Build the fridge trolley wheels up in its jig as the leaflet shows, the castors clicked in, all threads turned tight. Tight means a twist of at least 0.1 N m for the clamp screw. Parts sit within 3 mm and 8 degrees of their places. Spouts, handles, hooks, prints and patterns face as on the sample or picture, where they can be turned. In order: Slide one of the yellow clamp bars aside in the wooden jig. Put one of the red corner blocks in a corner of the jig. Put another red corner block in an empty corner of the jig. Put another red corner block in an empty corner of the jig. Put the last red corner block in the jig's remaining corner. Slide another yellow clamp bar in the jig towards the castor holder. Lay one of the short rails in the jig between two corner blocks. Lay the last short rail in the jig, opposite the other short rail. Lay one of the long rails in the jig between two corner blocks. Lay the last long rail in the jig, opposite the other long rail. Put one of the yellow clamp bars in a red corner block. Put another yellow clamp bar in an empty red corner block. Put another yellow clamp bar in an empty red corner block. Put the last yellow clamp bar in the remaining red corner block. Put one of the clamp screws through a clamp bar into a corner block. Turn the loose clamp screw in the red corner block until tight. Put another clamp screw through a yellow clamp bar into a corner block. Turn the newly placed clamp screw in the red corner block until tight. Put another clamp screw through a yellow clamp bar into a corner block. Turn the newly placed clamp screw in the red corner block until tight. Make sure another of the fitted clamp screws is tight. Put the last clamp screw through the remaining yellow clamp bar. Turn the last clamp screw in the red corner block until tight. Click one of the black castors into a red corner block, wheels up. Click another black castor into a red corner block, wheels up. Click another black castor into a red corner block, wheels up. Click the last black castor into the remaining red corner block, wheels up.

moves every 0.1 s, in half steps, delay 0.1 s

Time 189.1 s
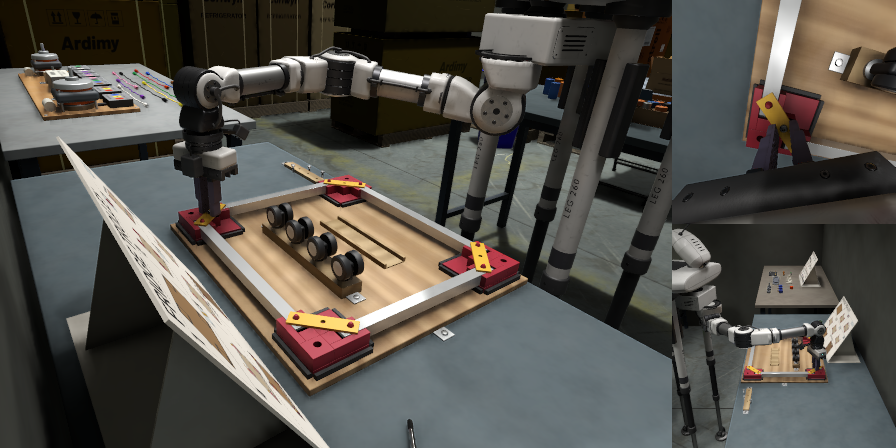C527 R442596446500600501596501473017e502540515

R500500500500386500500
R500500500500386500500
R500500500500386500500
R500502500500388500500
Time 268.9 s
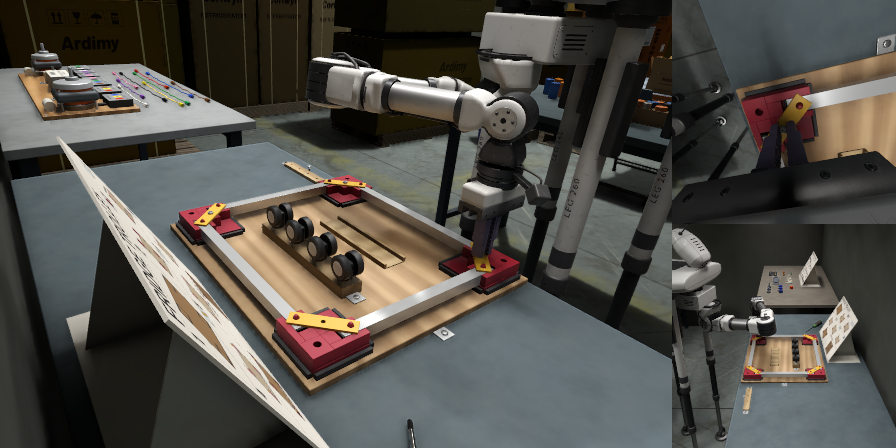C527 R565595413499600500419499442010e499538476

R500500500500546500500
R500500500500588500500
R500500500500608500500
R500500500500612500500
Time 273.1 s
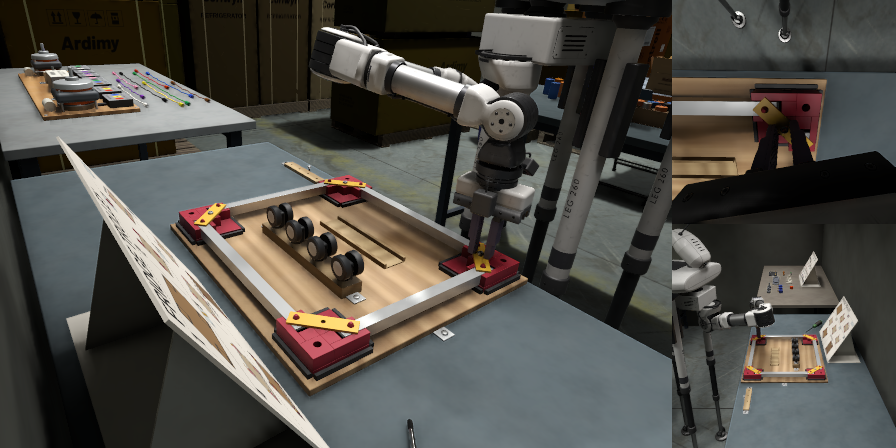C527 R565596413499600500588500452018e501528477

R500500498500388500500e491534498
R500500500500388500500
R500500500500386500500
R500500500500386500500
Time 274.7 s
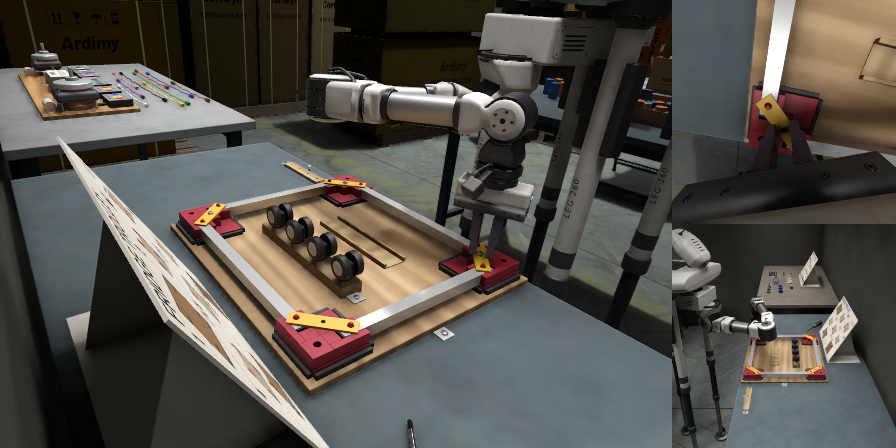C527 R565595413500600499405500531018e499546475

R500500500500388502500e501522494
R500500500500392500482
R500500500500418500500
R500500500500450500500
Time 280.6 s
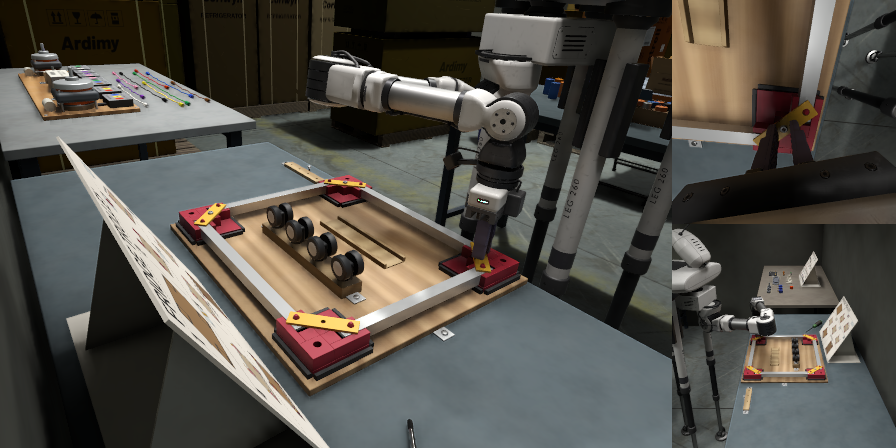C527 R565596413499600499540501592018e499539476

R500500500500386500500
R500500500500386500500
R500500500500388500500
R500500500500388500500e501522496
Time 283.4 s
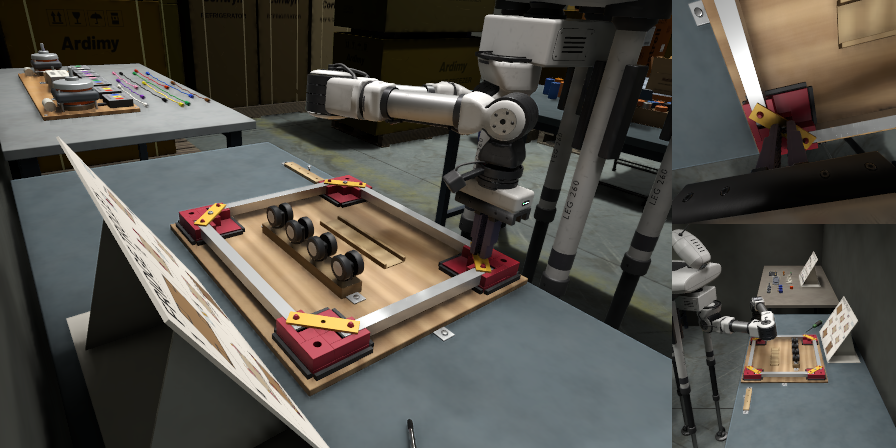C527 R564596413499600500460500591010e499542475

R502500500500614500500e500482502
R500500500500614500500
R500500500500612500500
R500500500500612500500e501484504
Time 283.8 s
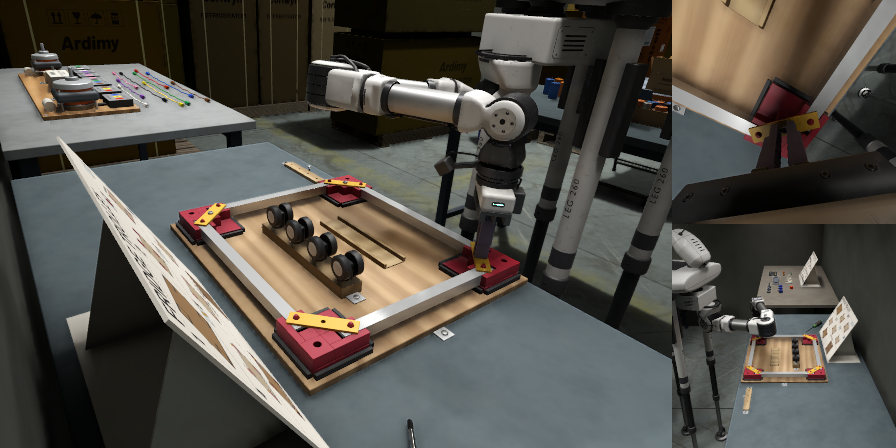C527 R565596413499600500540501591010e499538476

R500500500500614500500
R500500500500614500500
R500500500500614500500
R500500498500614502500e502478500
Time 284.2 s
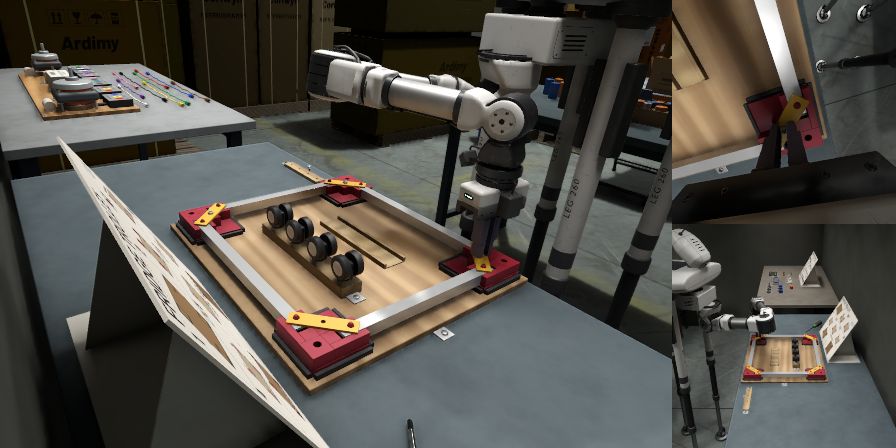C527 R565596413500600499595500531010e500533477

R500500498500612502500
R500500500500612500500
R500500500500614500500
R500500500500614500500
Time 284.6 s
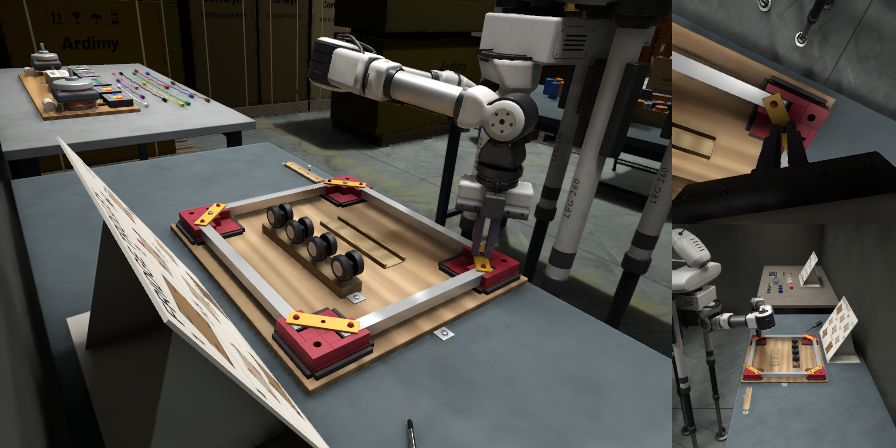C527 R565596413500600500587500451010e501528477

R498500500500614500500e507476503
R498500500500614500500
R498500500500614502500
R498500500500608502510
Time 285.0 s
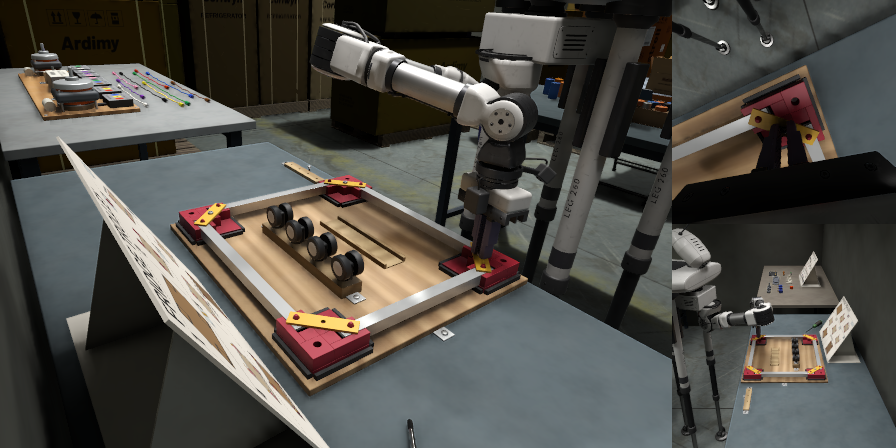C527 R565596413499600499522499403010e502522477

R498500500500580500508
R498500500500548500500e504492501
R498500500500522500500
hold
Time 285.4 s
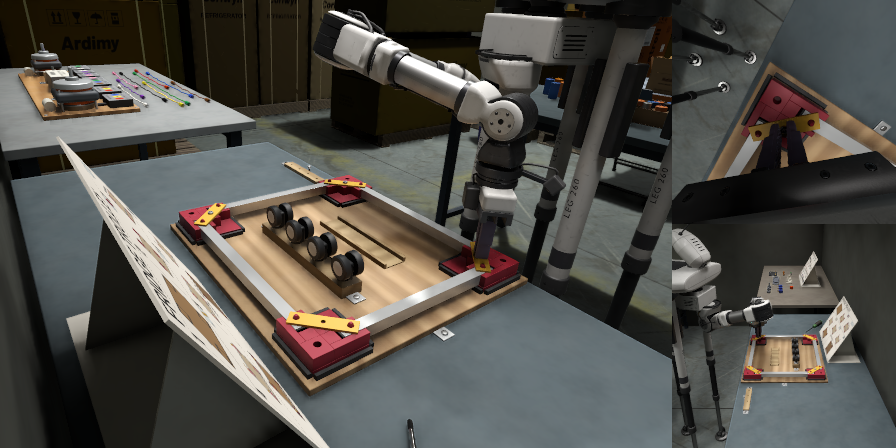C527 R565596413500600499481499402018e503519478

hold
hold
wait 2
R500500500500454500500
R500500500500408500500
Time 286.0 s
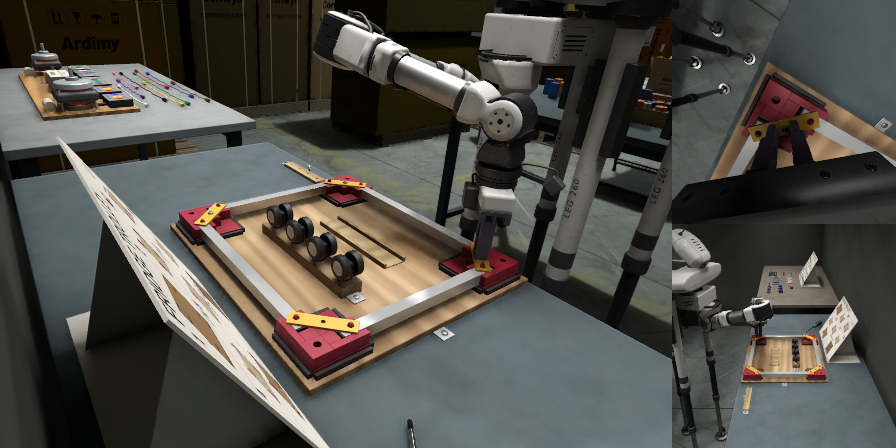C527 R565596413500600499493499400018e503520478

R500500500500388500500
R502500500500388500500
R502500500500388500500
R500500500500386500500e493532495
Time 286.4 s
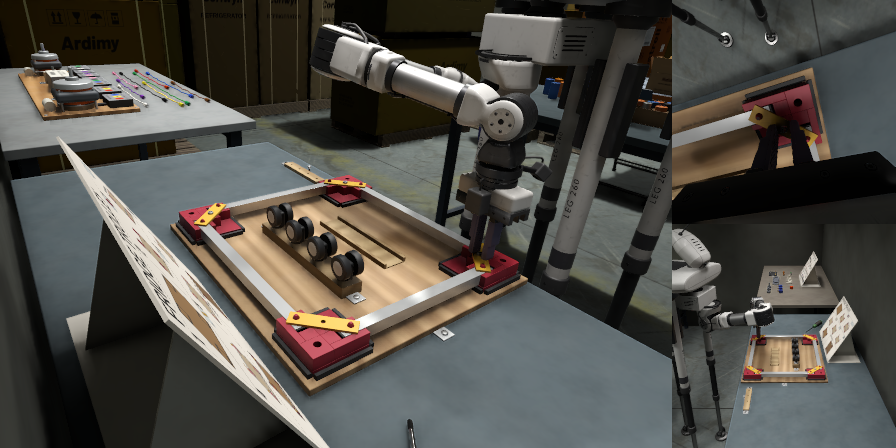C527 R565596413500600500568500427018e501526477

R500500500500386500500
R500500500500386500500
R500500500500386500500
R500500500500388500500
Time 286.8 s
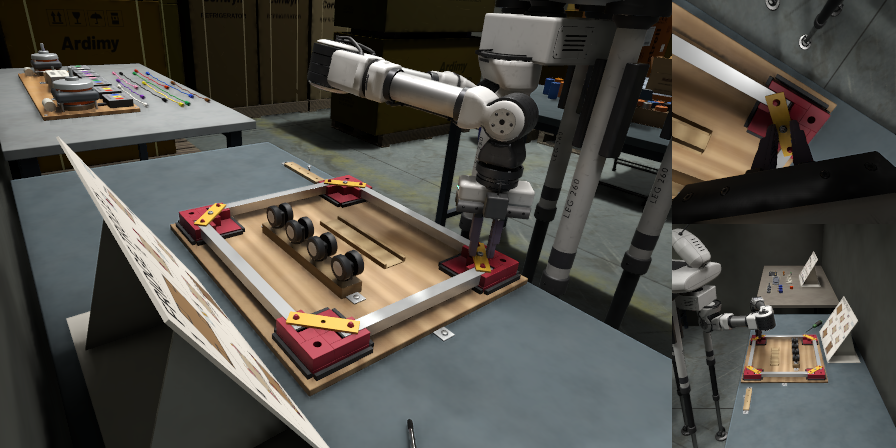C527 R565596413499600500600501502018e500532476

R500500500500388500500
R500500500500386500500
R500502500500386500500
R500500500500386500500e496528499
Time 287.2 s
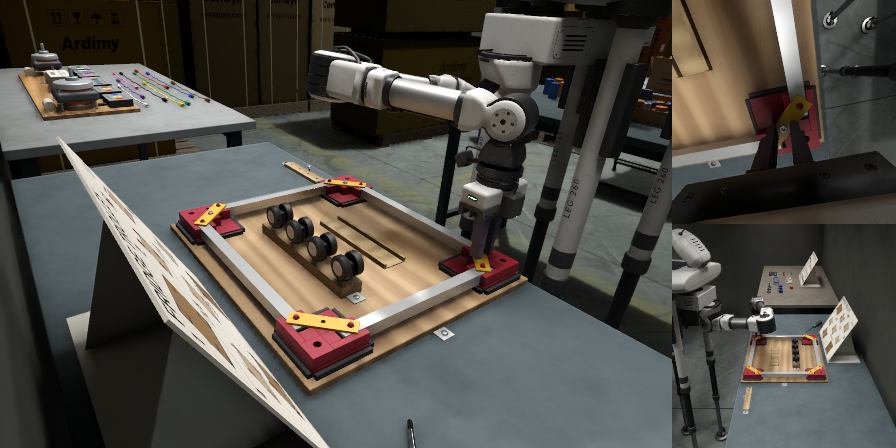C527 R565596413499600500566501575018e499536476

R500500500500388498500
R500500500500388500500
R500500500500386500500
R500500500500386500500
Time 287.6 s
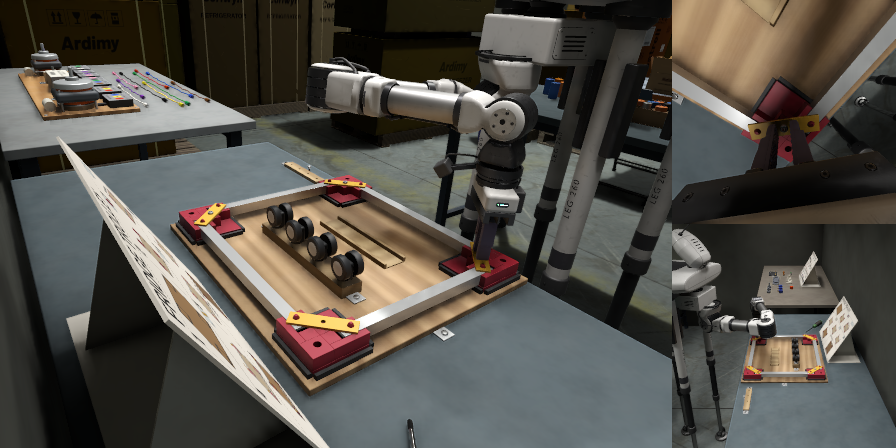C527 R565596413499600499489501599018e499541475

R500500500500388500500
R500500500500388500500
R500500500500386500500
R500500500500386500500
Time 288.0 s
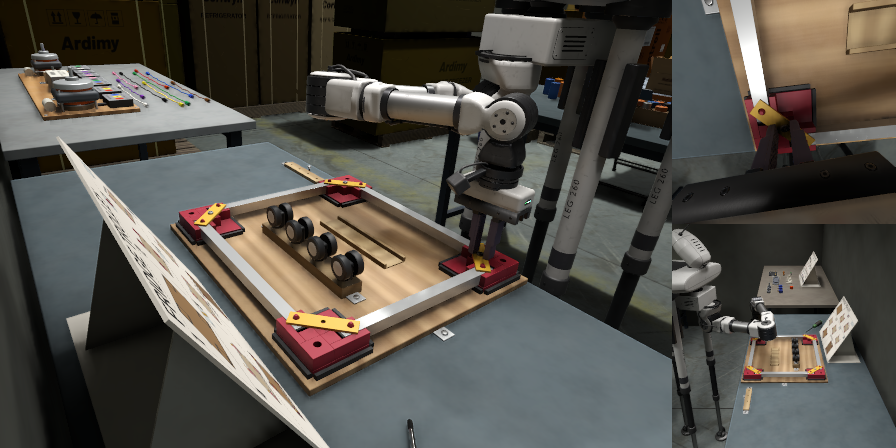C527 R565596413499600499419500559018e499545475

R500500500500386500500
R500500500500386500500e501522494
R500500500500388500500
R500500498500392500482
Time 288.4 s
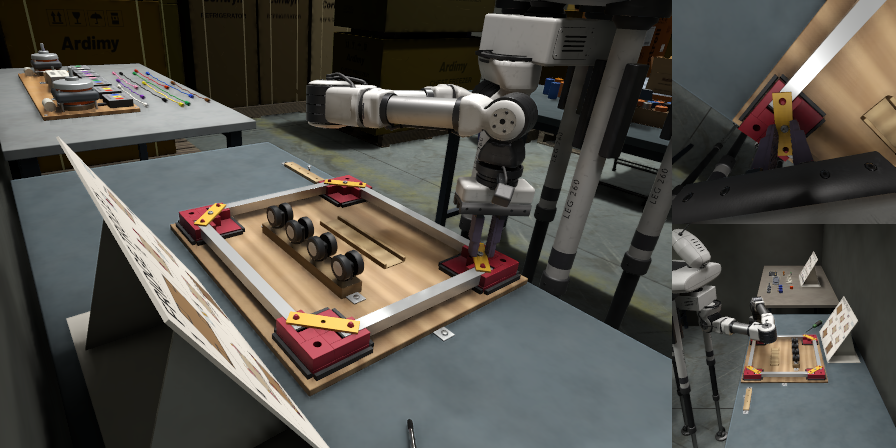C527 R565596413500600499402500480018e499549475

R500500498500420502500
R500500500500452502500
R500500500500478500500
hold
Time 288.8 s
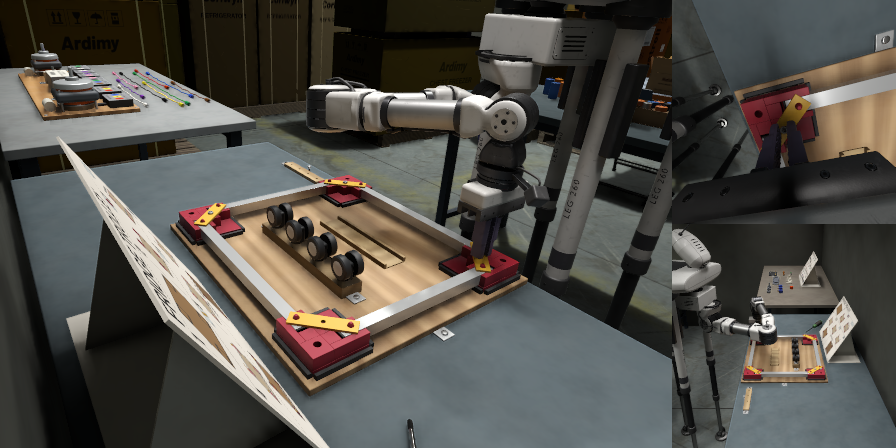C527 R565596413499600499419499442010e499550474

hold
R500502500500500500500
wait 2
R500502500500546500500
R500502500500592500500
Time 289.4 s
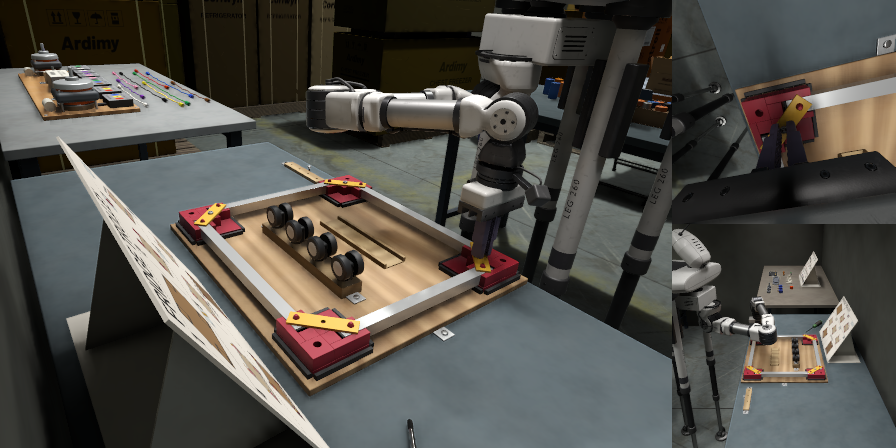C527 R565596413499600499412499452009e499550474

R500502502500612500500e498490502
R500502502500614500500
R500502502500614500500
R500502500500612500500
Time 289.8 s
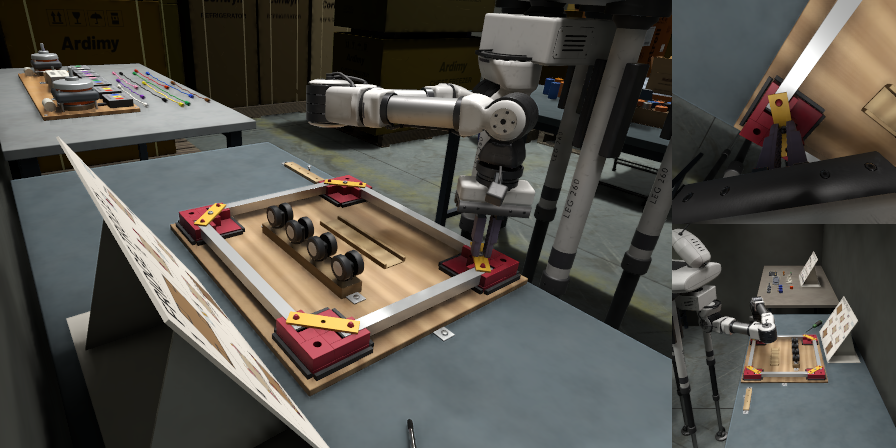C527 R564596413499600499405499532009e499546475

R502502500500612500500
R502502500500614498500e500492502
R502502500500614498500
R500502500500614500500
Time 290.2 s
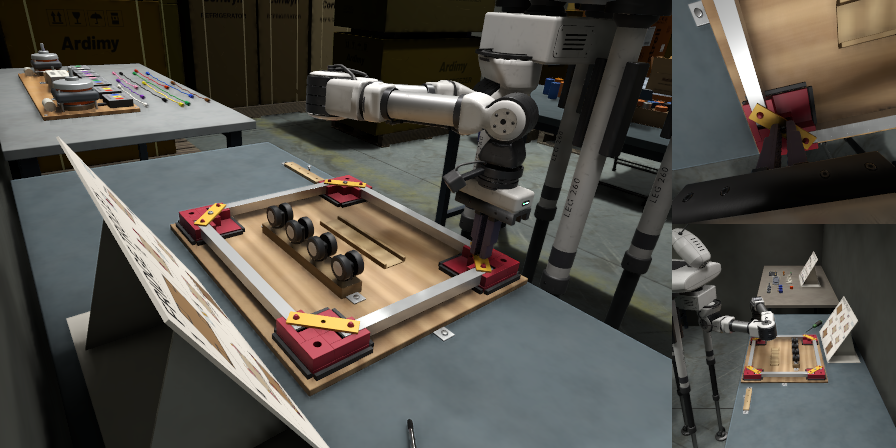C527 R565596413499600500460500591009e499543475

R500502500500614500500
R500502500500614500500
R500502500500612500500
R500502500500612500500
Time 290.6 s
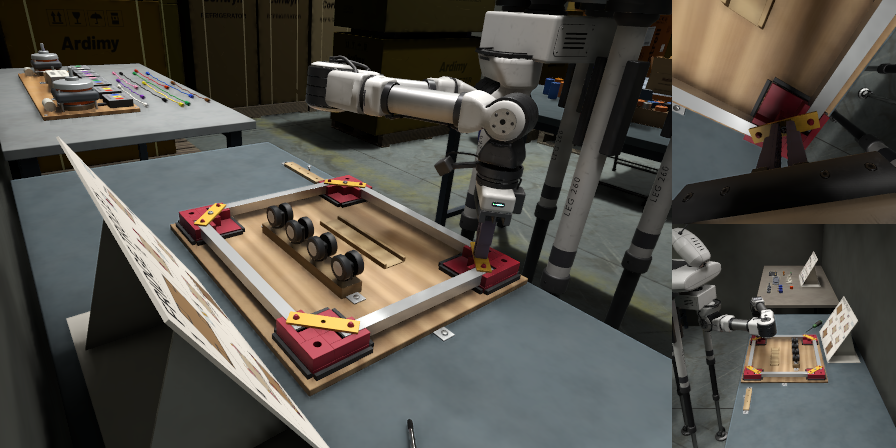C527 R565596413499600500540500592009e499539476

R500502498500614500500
R500502498500614500500e504482501
R500502498498614500500
R500502498498614500500
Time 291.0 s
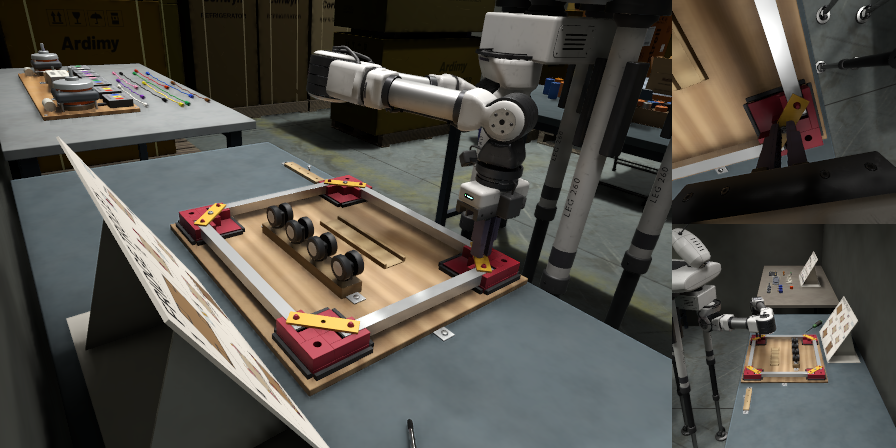C527 R565596413500600500595500532009e500534477

R500502498500614502500e503480497
R498502498500614502500
R498502498500612500500
R498502498500612500500
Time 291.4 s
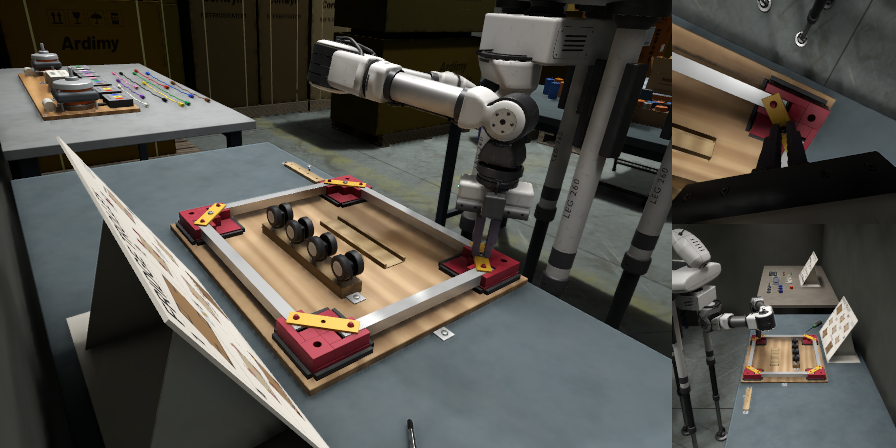C527 R565596413500600499587500451009e501529477

R498502500500614502500
R498502500500614502500
R498502500500614500500e507476503
R498502500500608500510
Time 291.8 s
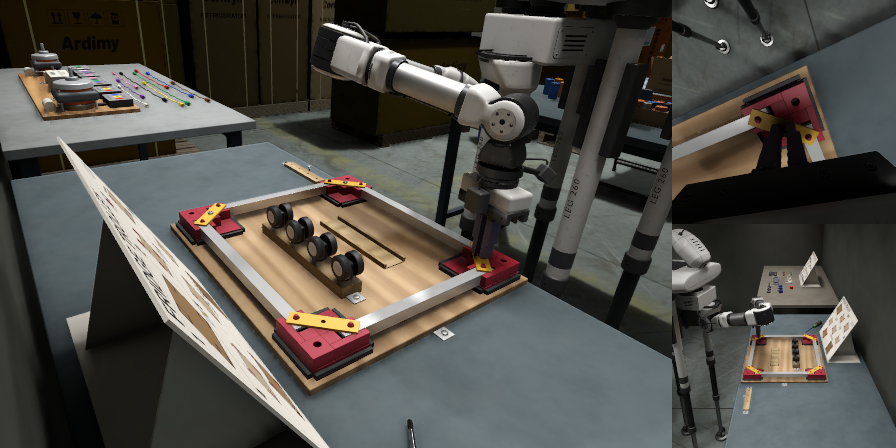C527 R565596413500600499523499403009e502523477

R498502500500582500508
R498502500502550502500
R498502500502522500500
R500500500500506500500
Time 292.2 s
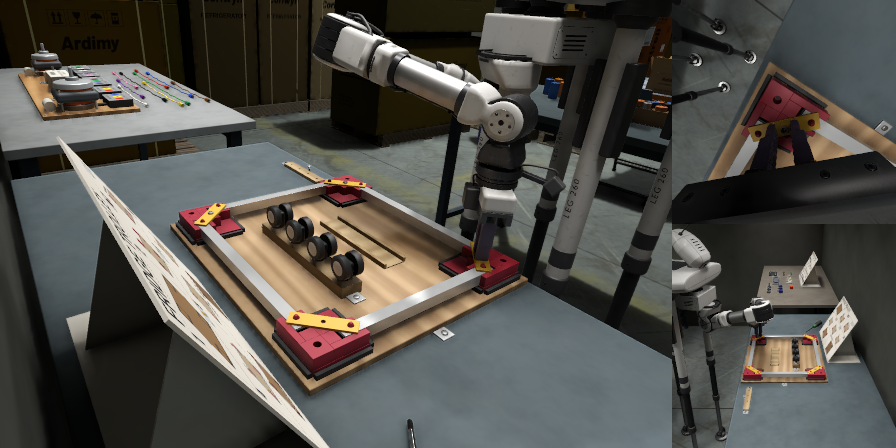C527 R565596413500600500481500402017e503520477

hold
R500500500
hold
hold
R500500500500454500500
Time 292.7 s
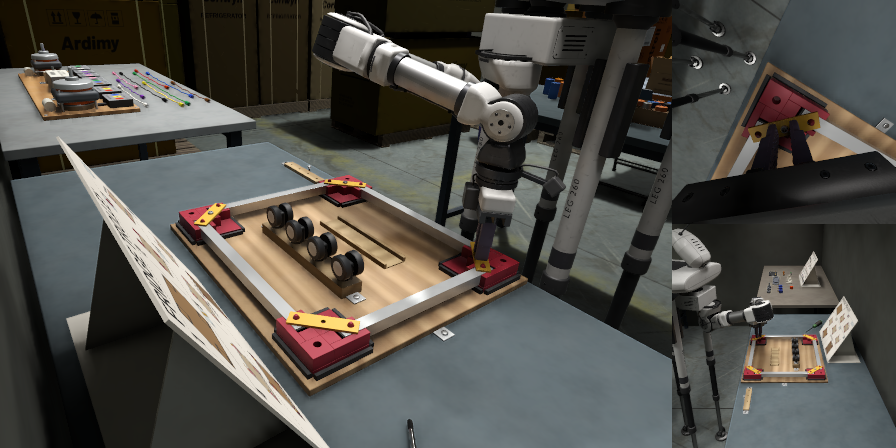C527 R565596413499600499481499402017e503520477

R500500500500408500500
R500500500500388500500
R500500500500386500500e491534498
R500500500500386500500
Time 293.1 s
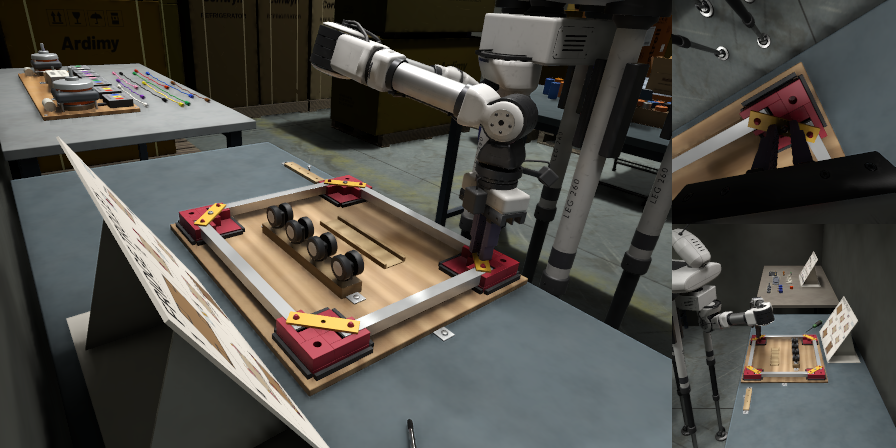C527 R565596413499600500552500415017e501525477

R500500500500388500500
R500498500500388500500
R502500500500386500500
R500500498500386500500
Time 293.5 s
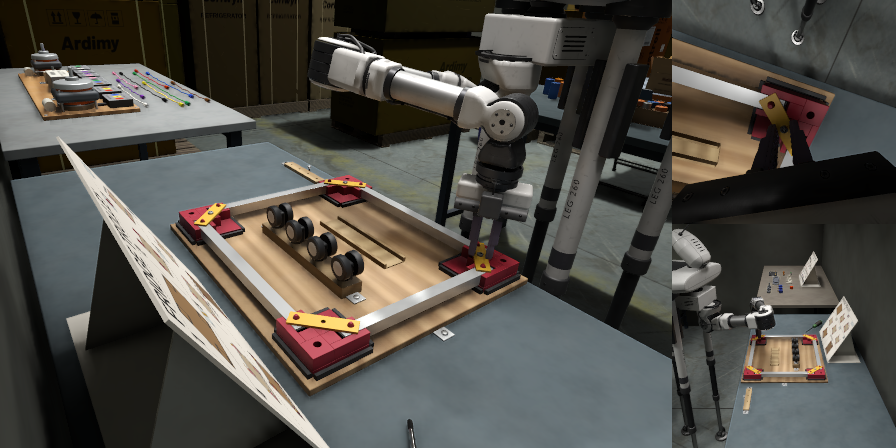C527 R565596413499600500598501481017e500531476

R500500500500386500500
R500500500500386500500e495530497
R500500500500386500500
R500500500500388498500
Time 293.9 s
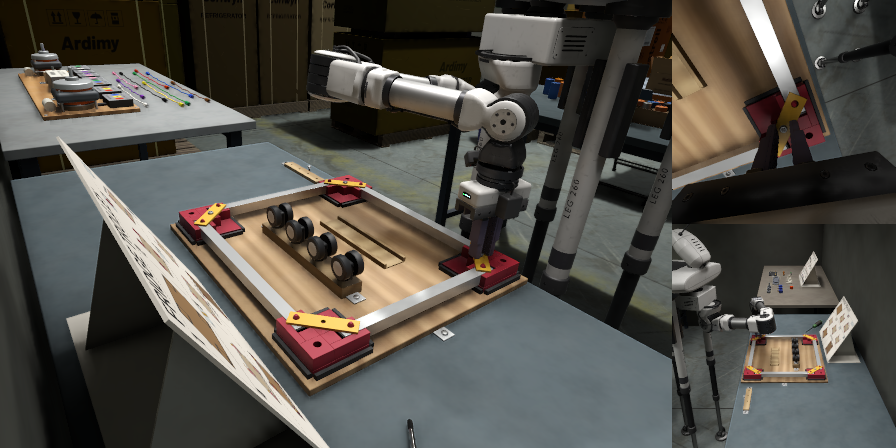C527 R565596413499600499580501560017e499537476

R500500500500388500500
R500500500500386500500
R500500500500386500500
R500500500500388500500
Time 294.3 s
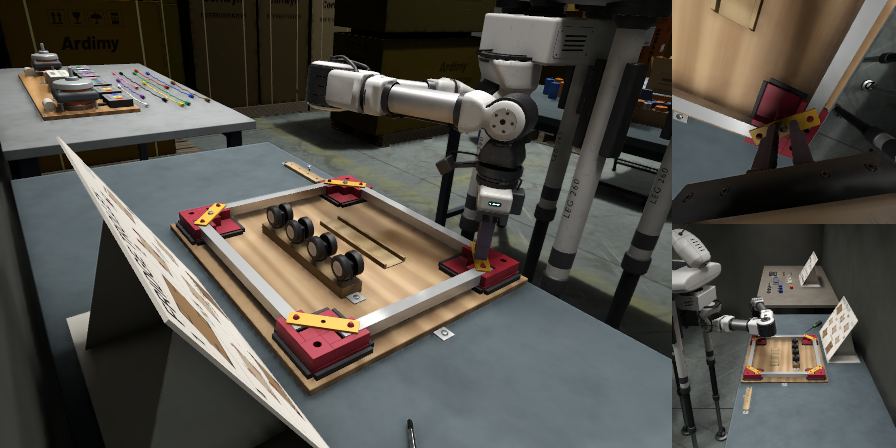C527 R565596413499600499509501600017e499541476

R500498500500388500500e501524494
R500500500500386500500
R500500498500386500500
R500500500500386500500
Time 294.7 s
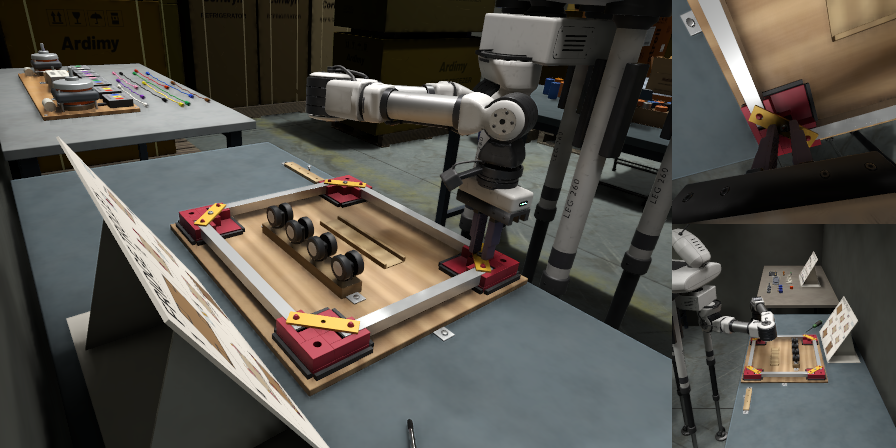C527 R565596413500600499433500574017e499545475

R500500500500388500500
R500500500500388500500
R500500500500386502500
R500500500500386502500
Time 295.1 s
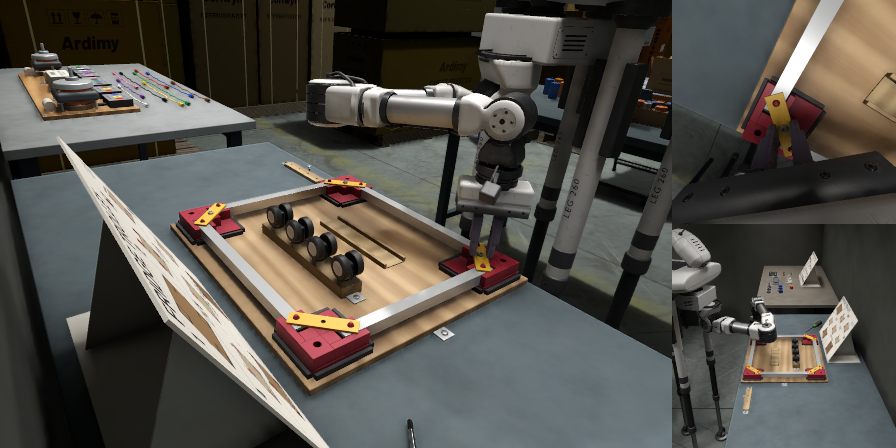C527 R565596413499600499400499500017e499548475

R500500500500392500483e500518498
R500500500500420500500
R500498500500452500500
R500498500500478500500
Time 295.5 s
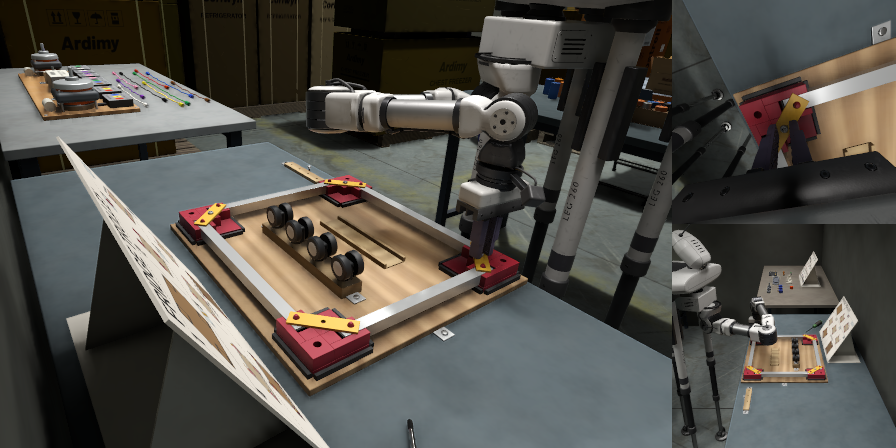C527 R565596413499600499417499444010e499550474

R500500500500492500500
hold
hold
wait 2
R500500500500546500500
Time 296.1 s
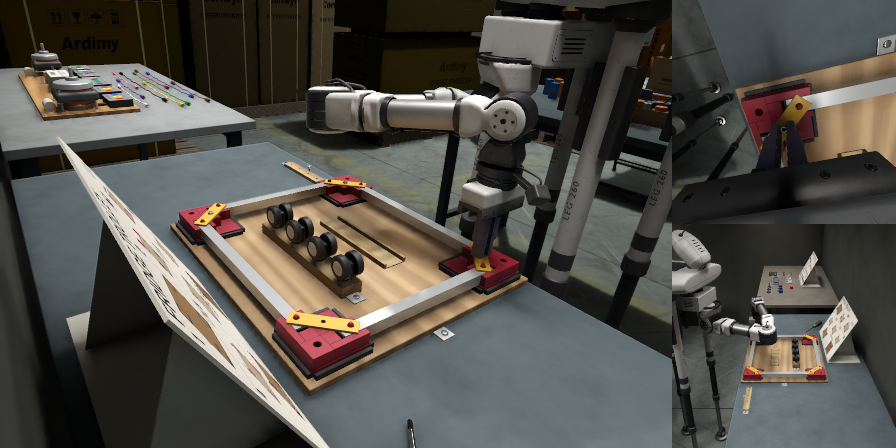C527 R565596413499600499419499441009e499551474

R500500500500592500500
R500500500500612500500
R500500500500612500500
R500500500500612500500e500484502
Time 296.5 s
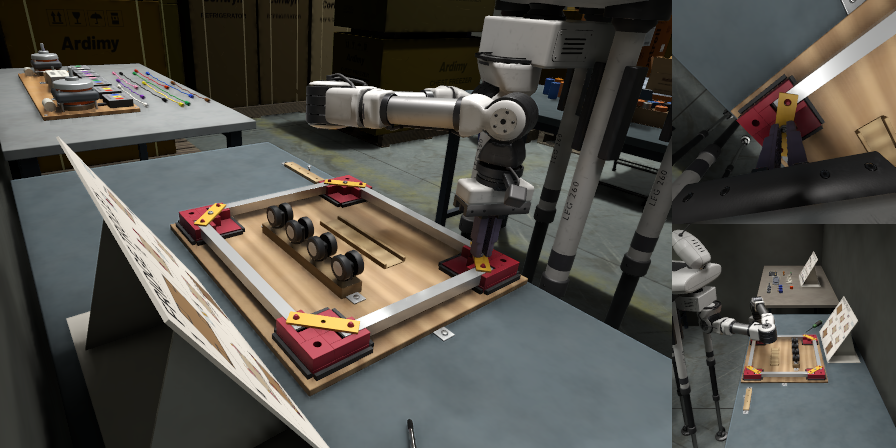C527 R565596413499600499400499501009e499546475

R500500500500614500500
R500500500500614500500
R500500500500612500500
R500500500500612500500e501482504
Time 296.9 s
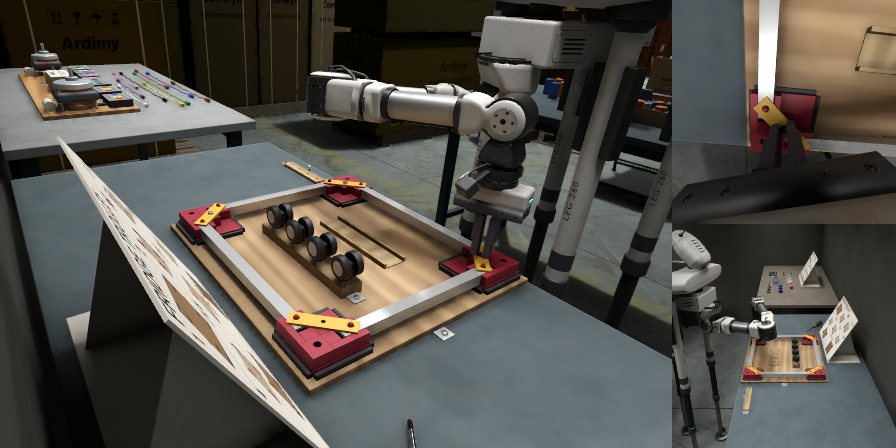C527 R565596413499600500433500574009e499542475

R500500500500614500500
R500500500500614500500
R500500500500612500500e501482504
R500500500500612500500
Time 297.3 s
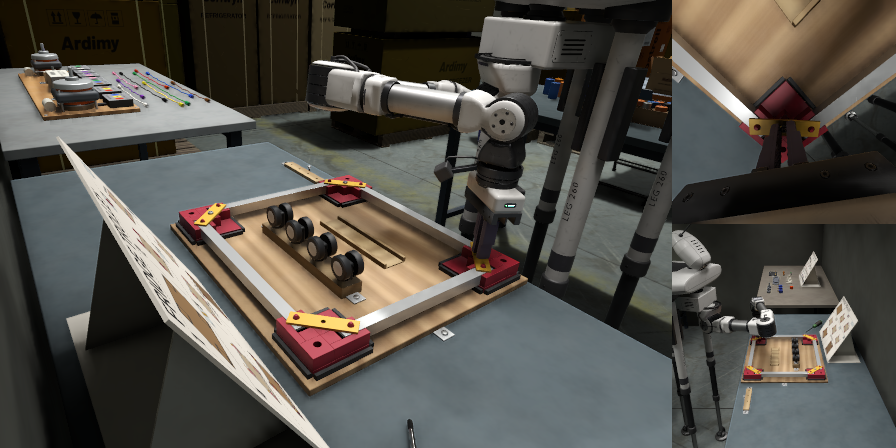C527 R565596413499600500510500600009e499538476

R500500500500612500500
R500500500500612500500
R500500500500614502500
R500500500500614502500e504474501
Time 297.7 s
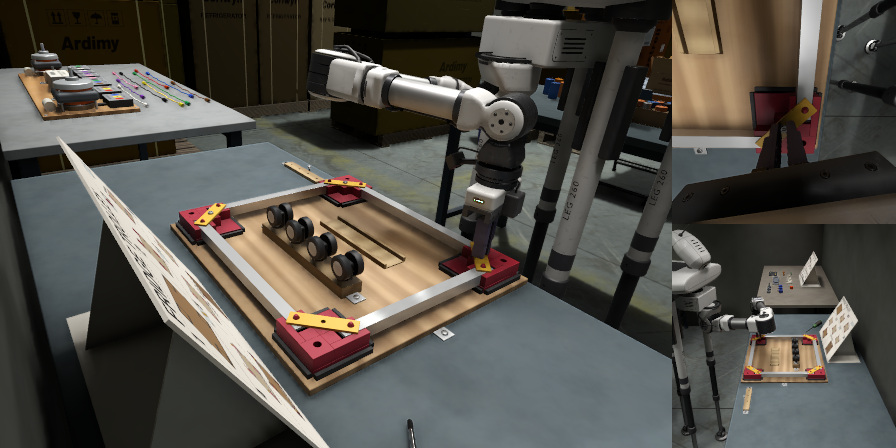C527 R565596413500600500580500561009e500532477

R500500500500612500500
R500500500500612500500
R500500500500614500500
R500500500500614502500
